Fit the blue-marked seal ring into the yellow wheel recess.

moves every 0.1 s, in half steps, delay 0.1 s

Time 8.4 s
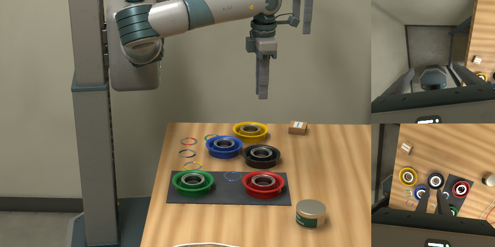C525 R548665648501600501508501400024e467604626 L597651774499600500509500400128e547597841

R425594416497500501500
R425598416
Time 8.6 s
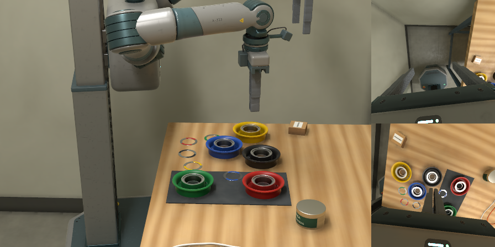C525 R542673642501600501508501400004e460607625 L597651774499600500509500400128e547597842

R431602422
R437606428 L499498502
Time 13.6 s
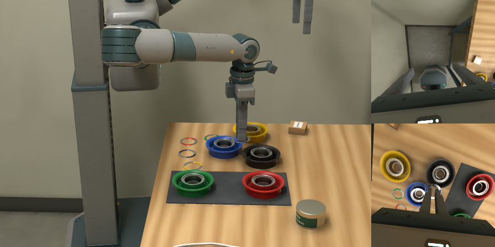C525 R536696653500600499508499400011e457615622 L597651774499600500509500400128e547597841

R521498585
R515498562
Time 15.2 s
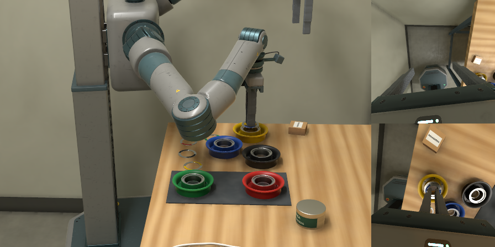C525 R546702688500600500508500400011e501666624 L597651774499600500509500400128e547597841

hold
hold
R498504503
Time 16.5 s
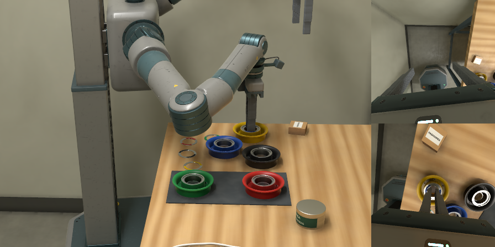C525 R546706688500600500508500400011e498662623 L597651774499600500509500400128e547597841

hold
hold
R499500502500500500494
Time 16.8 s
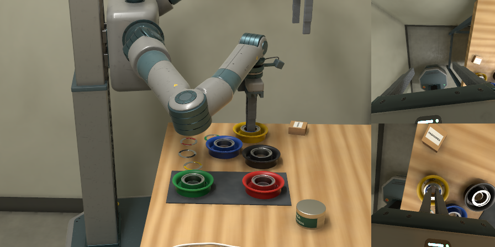C525 R546706688500600500508500400011e498662623 L597651774499600500509500400128e547597841

hold
R499498502500500500505
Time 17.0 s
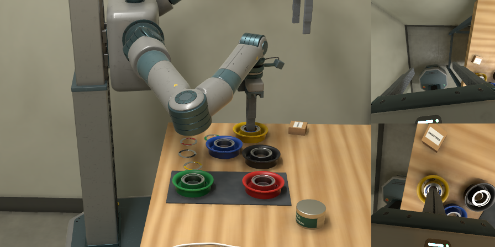C525 R546706688500600500508500400001e498662623 L597651774499600500509500400128e547597841

hold
R498492503
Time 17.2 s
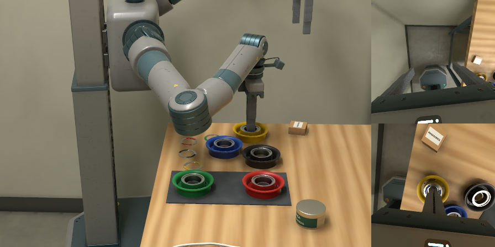C525 R547706688500600500508500400003e498662623 L597651774499600500509500400128e547597841

R498484503
R498468503
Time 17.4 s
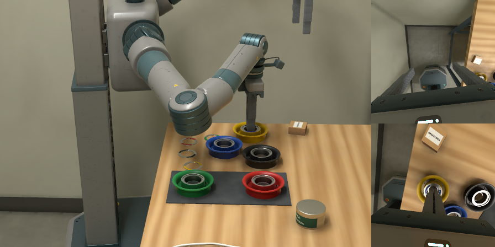C525 R547706688500600500508500400003e498662623 L597651774499600500509500400128e547597841

R497452501
R497432501e520478506
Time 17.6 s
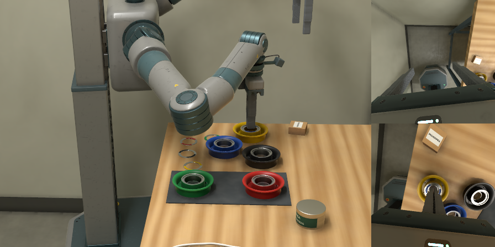C525 R547703688500600500508500400003e499662623 L597651774499600500509500400128e547597841

R497414501e525464506
R499400502500500500540e527456506
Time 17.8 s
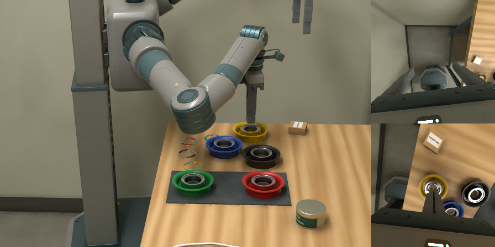C525 R546698688500600500508500400003e500661623 L597651774499600500509500400128e547597841

R499396502500500500540e531448511
R497402501500500500540e526450507
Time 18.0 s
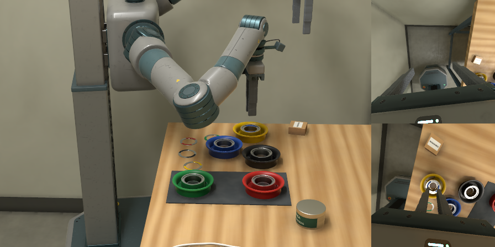C525 R547690688500600500508500400038e502657624 L597651774499600500509500400128e547597841

R496414502500500500540e519446507 Le503506495
R496434502500500500540e511454505 Le503508495
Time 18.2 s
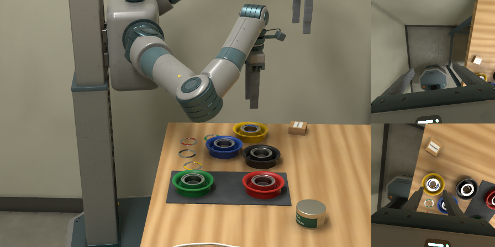C525 R547683688500600500508500400078e504653624 L597651774499600500509500400128e547597841

R496460502500500500540e505468503
R497480501500500500524
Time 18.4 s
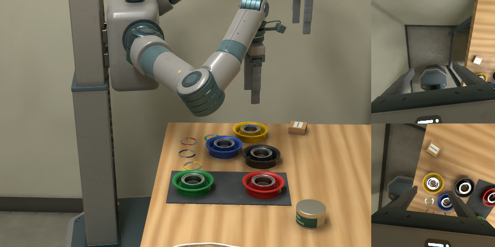C525 R546677688500600500508500400118e505649625 L597651774499600500509500400128e547597841

hold
hold
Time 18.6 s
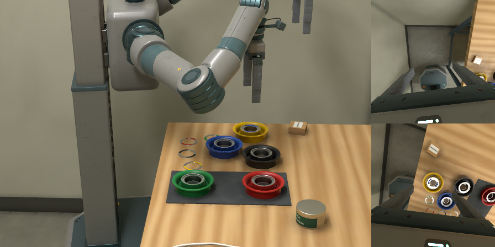C525 R546676688500600500508500400127e505647625 L597651774499600500509500400128e547597841

R498498503
hold
hold
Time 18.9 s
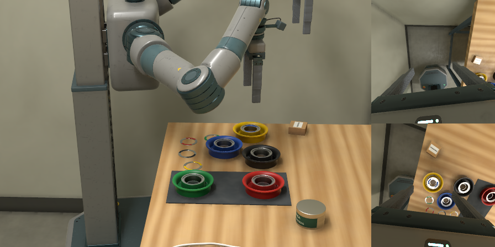C525 R546676688500600500508500400127e505647625 L597651774499600500509500400128e547597841

hold
hold
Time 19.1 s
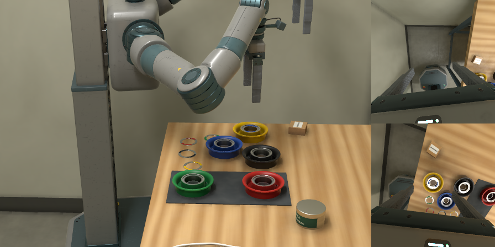C525 R546676688500600500508500400127e505647625 L597651774499600500509500400128e547597842

hold
hold
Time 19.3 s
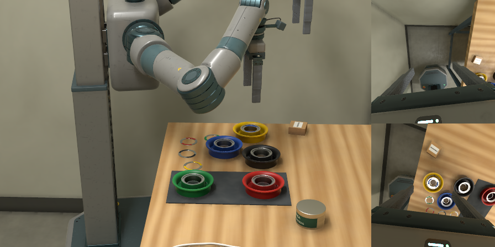C525 R546676688500600500508500400127e505647625 L597651774499600500509500400128e547597842

hold
hold
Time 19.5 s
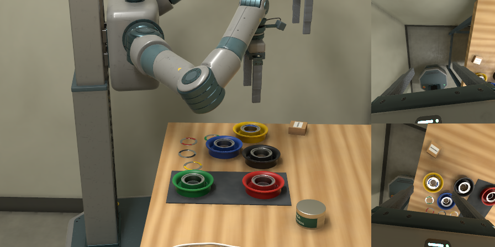C525 R546676688500600500508500400127e505647625 L597651774499600500509500400128e547597842

hold
hold
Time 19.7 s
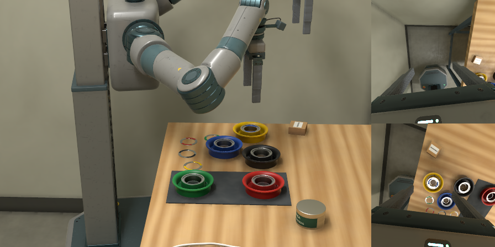C525 R546676688500600500508500400127e505647625 L597651774499600500509500400128e547597842

done
